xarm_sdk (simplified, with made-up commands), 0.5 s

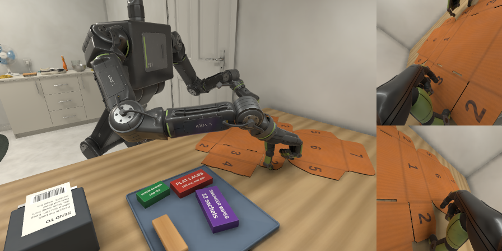R 622 -157 15, 18 8 -98, 67 72 18, 42, tips 14 8 117, 15 85 118, 6 44 74, -10 40 66, -21 39 60. L 459 211 15, 18 -2 -98, -85 51 -16, 43, tips 15 -7 117, 15 -86 118, 6 -44 74, -9 -40 66, -21 -39 59. Base. Camera 610 -737 349, -42 83 -38, 90 44 -3
right.set_servo_cartesian([622.2, -156.6, 14.5, 169.8, 4.5, 136.3])
right.set_gripper_position(371)
right.move_thumb(14.2, 7.6, 117.1)
right.move_index(15.0, 85.4, 118.1)
right.move_middle(6.2, 43.6, 74.3)
right.move_ring(-9.5, 40.4, 66.3)
right.move_little(-21.1, 38.7, 59.8)
left.set_servo_cartesian([459.2, 210.6, 14.7, -170.5, 4.1, -120.3])
left.set_gripper_position(378)
left.move_thumb(15.2, -7.1, 117.5)
left.move_index(15.0, -85.8, 118.4)
left.move_middle(5.8, -43.9, 73.9)
left.move_ring(-9.4, -40.3, 65.6)
left.move_little(-21.2, -38.8, 59.1)
base.move(0.0, 0.0, 0.0)

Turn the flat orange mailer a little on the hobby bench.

right.set_servo_cartesian([627.1, -146.9, 12.2, 169.5, 4.3, 136.3])
right.set_gripper_position(363)
right.move_thumb(16.2, 8.6, 117.1)
right.move_index(15.1, 85.5, 118.0)
right.move_middle(6.2, 43.7, 74.7)
right.move_ring(-9.7, 40.2, 66.6)
right.move_little(-20.6, 38.7, 59.3)
left.set_servo_cartesian([459.0, 209.5, 13.6, -170.3, 3.8, -120.1])
left.set_gripper_position(370)
left.move_thumb(18.2, -8.3, 116.6)
left.move_index(15.0, -85.6, 118.1)
left.move_middle(5.8, -43.8, 73.8)
left.move_ring(-9.5, -40.5, 66.0)
left.move_little(-21.1, -38.8, 59.0)
base.move(0.1, 0.0, 0.0)
